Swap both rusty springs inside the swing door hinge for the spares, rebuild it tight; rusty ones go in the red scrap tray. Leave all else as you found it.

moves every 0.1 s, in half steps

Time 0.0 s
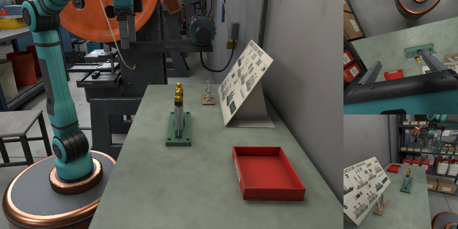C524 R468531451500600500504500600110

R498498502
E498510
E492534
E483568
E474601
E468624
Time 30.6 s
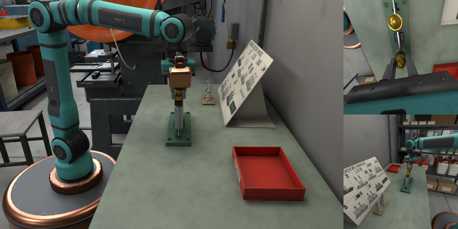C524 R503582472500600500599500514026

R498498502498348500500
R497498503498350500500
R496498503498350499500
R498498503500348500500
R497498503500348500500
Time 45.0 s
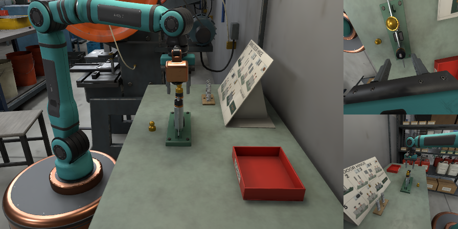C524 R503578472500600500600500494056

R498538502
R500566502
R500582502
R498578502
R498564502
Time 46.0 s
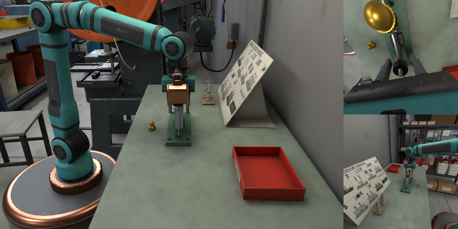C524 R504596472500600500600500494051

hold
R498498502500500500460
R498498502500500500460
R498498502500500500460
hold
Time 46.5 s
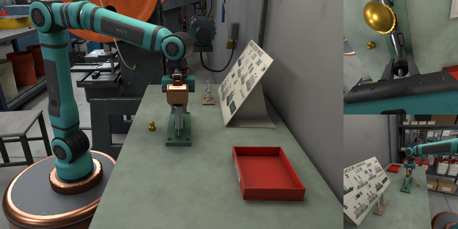C524 R504596472500600500600500494032

R498486500
R498464500
R498430500
R498396502
R498374502
R498364502
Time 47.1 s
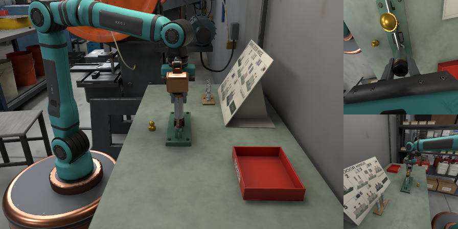C524 R504584472500600500600500494032

R498368502
R498386502
R498416502
R498450502
hold
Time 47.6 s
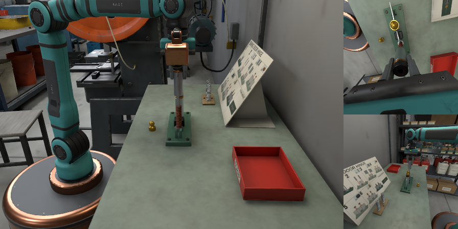C524 R504564472500600500600500494032

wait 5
R496494502
hold
hold
R478486499
R456482495
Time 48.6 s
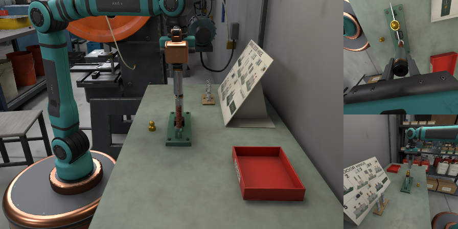C524 R503563472500600500600500494032

R421494489
R397520484
R393556483498500500500
R399584484
R419608489
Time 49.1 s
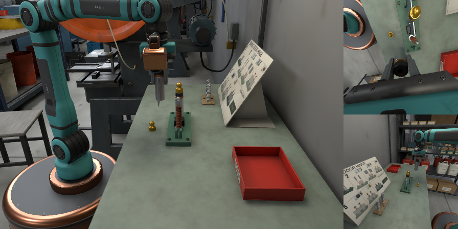C524 R486569469500600500600500494032

R439622492
R458630495
R472632498
R484616499
R490594501
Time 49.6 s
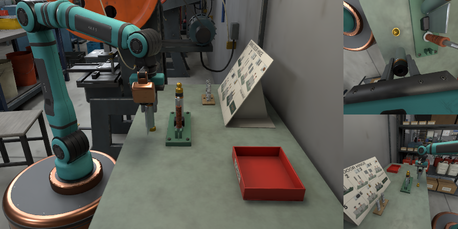C524 R477595467500600500600500494032

R496564500
R496540502
R498520502
hold
hold
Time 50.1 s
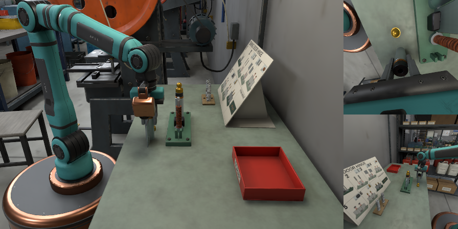C524 R477605467500600500600500494032

hold
R498498500500500500523
hold
hold
hold
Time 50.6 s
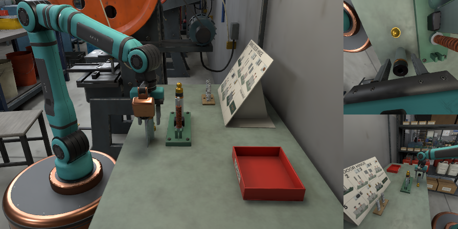C524 R477605467500600500600500494055

R500494502
R500470502
R500440502
R506410504
R516390505
R545388509
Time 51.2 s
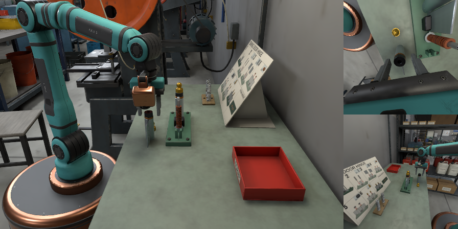C524 R478593468500600500600500494055

R575392515
R601406520
R616420523
R608448521
R589474519
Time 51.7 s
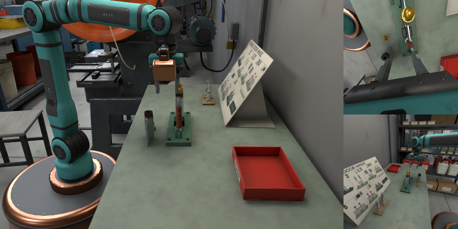C524 R496575471500600500600500494055

R557500513
R529512508
R510514503
hold
hold
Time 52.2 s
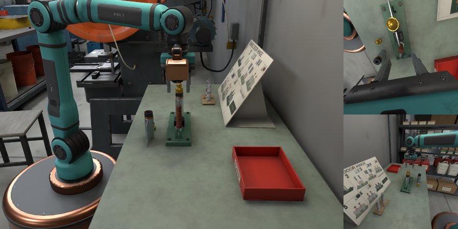C524 R503577472500600500600500494055

hold
hold
R498518502500500500484
R498542502
R498572502
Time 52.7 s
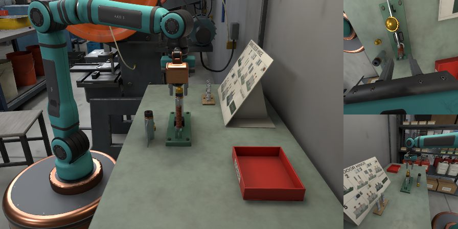C524 R503581472500600500600500494039

R498590500
R496588502
R498572500
R498550502
R498532502
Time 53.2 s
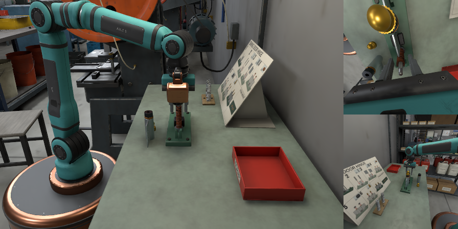C524 R503596472500600500600500494039

R498516502
hold
hold
hold
R498498500500500498461
hold
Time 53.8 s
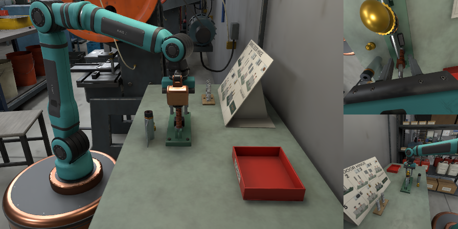C524 R503597472500600500600500494028

hold
hold
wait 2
R498484502
R498462502
R498430502
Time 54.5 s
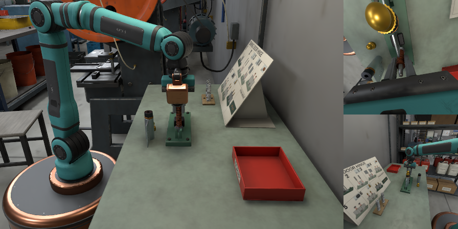C524 R503596472500600500600500494020

R498402502
R498380502
R498368502
R498374502
R496390502
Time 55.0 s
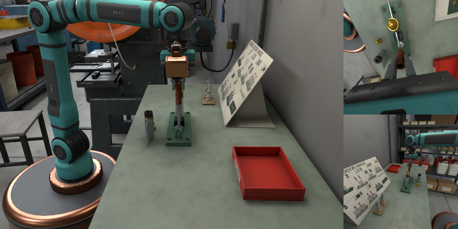C524 R503572472501600500600499494020

R496420502
R498452502
R498478502
hold
hold
hold
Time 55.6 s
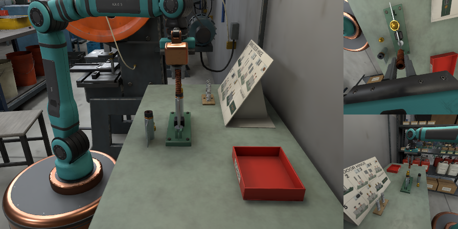C524 R503564472500600500600500494020

R513494481
R531494458
R558500428
R574512407
R584520395
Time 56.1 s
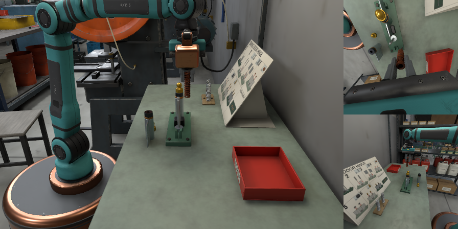C524 R512565461500600500600500494020

R587526389
R587530388
R587532389498500500500
R587534388
R589536388
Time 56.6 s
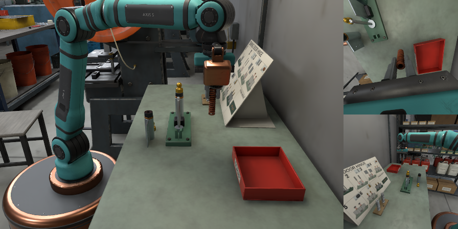C524 R530571439500600500600500494020

R588538389
R588538391
R588540391
R588540391
R588544393
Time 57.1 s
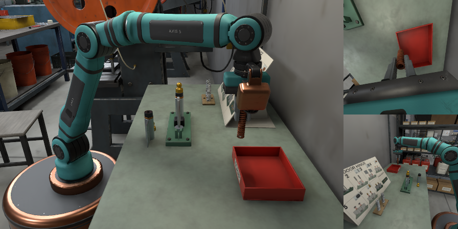C524 R548580416500600500600500494020

R584546395
R573544408
R558540424
R539530452
R522522473
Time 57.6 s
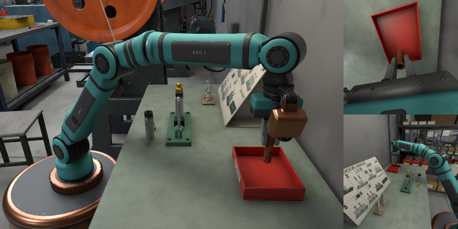C524 R560588401500600500600500494020

R509512487
hold
R500500500
hold
hold
R498524502
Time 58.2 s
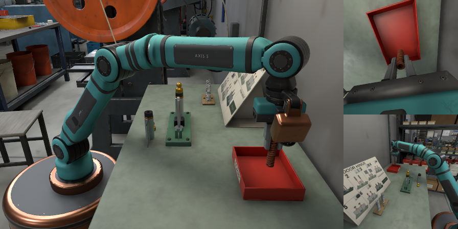C524 R562590399500600500600500494020

R498550502
R498572502
R498574502
R498558502
R498540502
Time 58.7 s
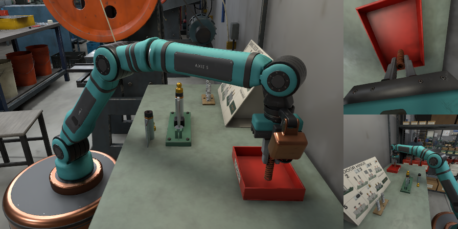C524 R562602399500600500600500494020

R498520502
hold
hold
hold
R498496502500500500535
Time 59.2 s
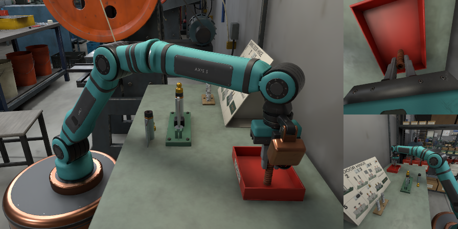C524 R562605399500600500600500494020

hold
hold
hold
R498492502
R498470502
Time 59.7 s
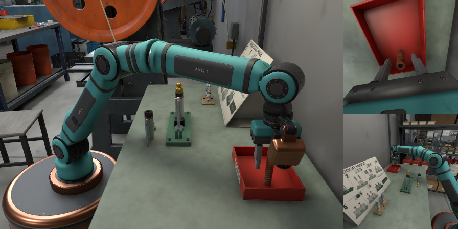C524 R562605399500600500600500494055

R498444504
R495426518
R492422539
R487432575
R482444607
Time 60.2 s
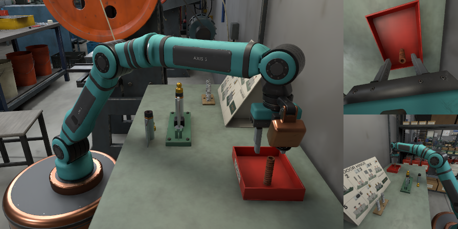C524 R561593404500600500600500494055

R480456631
R476466642
R477474646
R475480646
R477482648
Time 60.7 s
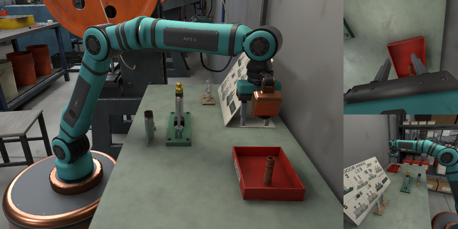C524 R558587427500600500600500494055

R477484648
R477486648
R477488648
R475488648
R475488648
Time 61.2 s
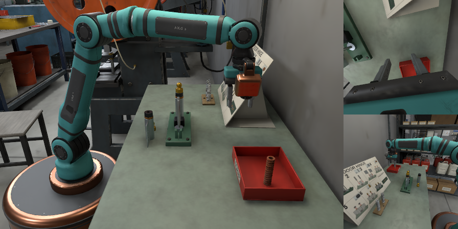C524 R554585456500600499600500494055

R475490648
R477492648
R477492648
R477494648
R475494650
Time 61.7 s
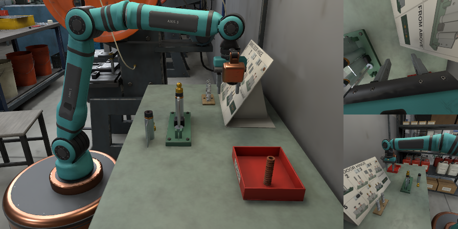C524 R549584488500600499600500494055

R477496650
R477496648
R477498648
R477498646
R475502648
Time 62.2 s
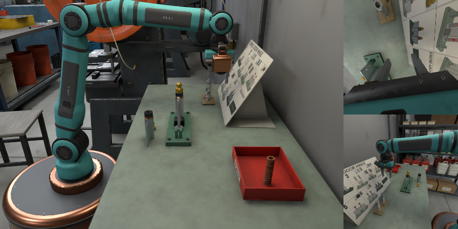C524 R545583514500600499600500494055

R477504646
R477508644
R480514625
R482516601
R488520563
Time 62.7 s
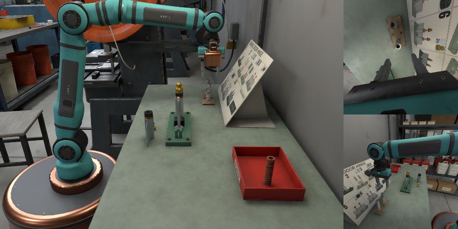C524 R541586544500600499600500494055

R494520532
R497514512
hold
hold
hold
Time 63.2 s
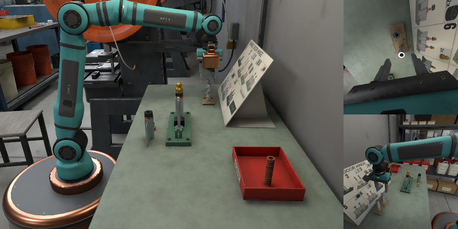C524 R540589548500600500600500494055

R498498498
hold
hold
hold
R498498496
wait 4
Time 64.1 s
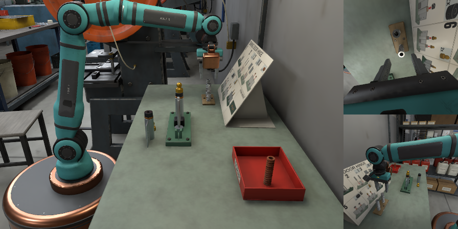C524 R540589547500600500600500494055

R500522502500500500484
R502546502
R502568502
R502568500
R500556500
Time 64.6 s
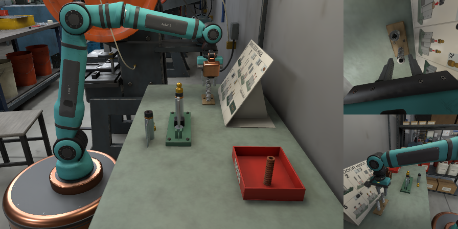C524 R541599548500600500600500494039

R498538500
R498522500
hold
hold
hold
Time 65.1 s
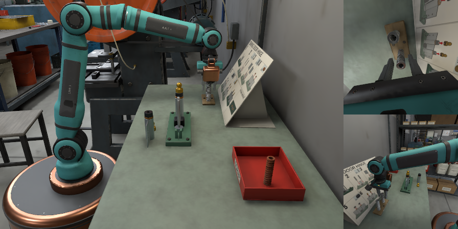C524 R541603548500600500600500494039

R498498500500498500461
hold
hold
hold
R500486498
R500464498
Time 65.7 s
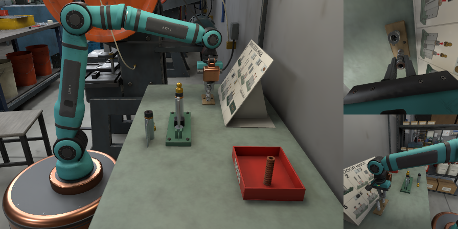C524 R541603548500600500600500495020

R498442500
R498428500
R498436500
hold
hold
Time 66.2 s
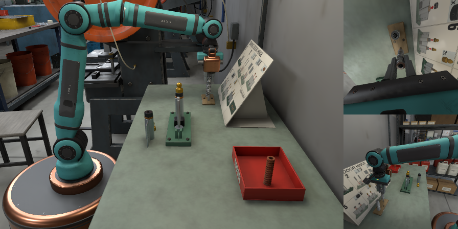C524 R541592548500600500600500495020

R498492500
hold
hold
hold
R497478484
R496460466
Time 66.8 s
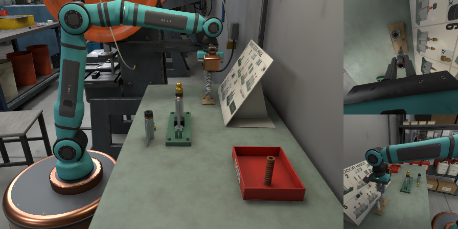C524 R541590547500600500600500495020

R495444432
R489440400
R482440377500502500500
R473442367
R463446366
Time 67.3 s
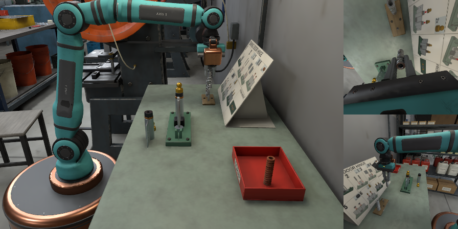C524 R538579527500600500600500494020

R456448366
R450450369
R444452371
R436454374
R429456376
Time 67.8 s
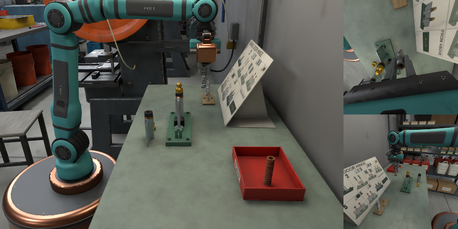C524 R528570501500600500600500494020

R421458380
R413460385
R407466389
R406472395
R411484413
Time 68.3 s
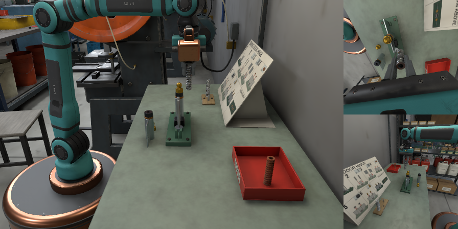C524 R511563478500600500600500494020

R426500434
R450512461
R473518482
R490514495
hold
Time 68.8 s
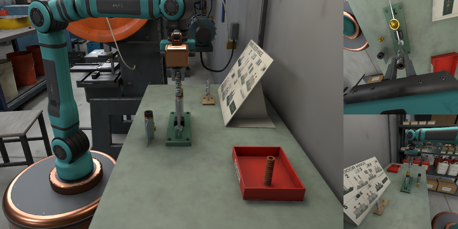C524 R503566471500600500600500494020

hold
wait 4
R498496504
R498496506
hold
hold
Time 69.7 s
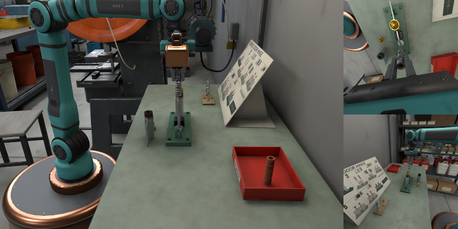C524 R503566472500600500600500494020

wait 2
R498500500
R498504500
R498508500
R498510502
R498510502
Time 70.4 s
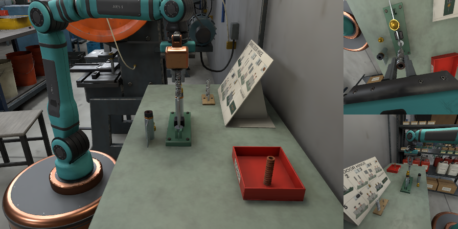C524 R503567472500600500600500494020

R498510502
R498510502
R496510502
R496510502
R498510502
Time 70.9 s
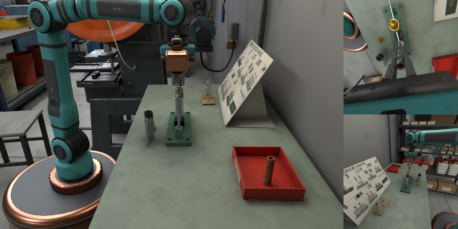C524 R503570472500600500600500494020

R498510500500500498500
R498510500
R498508502
hold
hold
